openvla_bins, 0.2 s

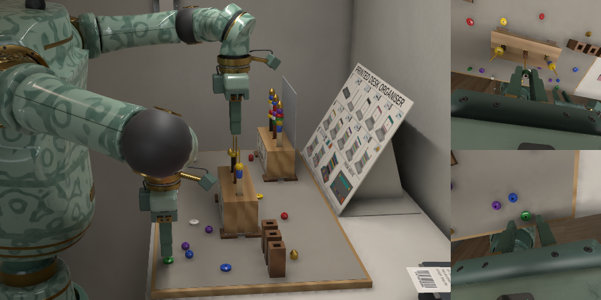R -111 178 1149, 2 94 34, 9 34 -94, 36. L 21 -49 1279, 2 94 34, 8 34 -94, 15. Camera 1412, -1 -94 -34

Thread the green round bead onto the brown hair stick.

128 128 128 128 128 128 84 131 133 131 128 128 128 0
